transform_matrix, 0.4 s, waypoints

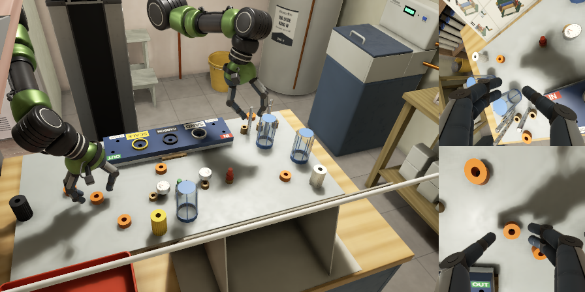R 599 -12 49, 0 0 -100, 21 -98 0, 53, tips 0 -36 145, 12 35 146, -12 35 146. L 506 431 167, 44 25 -86, -40 -81 -44, 33, tips 0 26 145, 12 -24 146, -12 -24 146. Base. Camera 1228 108 722, -72 23 -66, 27 96 5
right matrix: 0.977 0.211 -0.004 0.599 0.211 -0.977 -0.004 -0.012 -0.004 0.003 -1.000 0.049; gripper: 0.053; thumb: 0.000 -0.036 0.145; index: 0.012 0.035 0.146; middle: -0.012 0.035 0.146
left matrix: 0.802 -0.401 0.443 0.506 -0.539 -0.806 0.246 0.431 0.258 -0.436 -0.862 0.167; gripper: 0.033; thumb: 0.000 0.026 0.145; index: 0.012 -0.024 0.146; middle: -0.012 -0.024 0.146
base: 0.000 0.000 0.000

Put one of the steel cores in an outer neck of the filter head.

right matrix: 0.977 0.212 -0.003 0.599 0.212 -0.977 -0.003 -0.012 -0.003 0.002 -1.000 0.050; gripper: 0.054
left matrix: 0.952 -0.033 0.305 0.471 -0.094 -0.978 0.187 0.442 0.291 -0.207 -0.934 0.168; index: 0.012 -0.025 0.146; middle: -0.012 -0.025 0.146
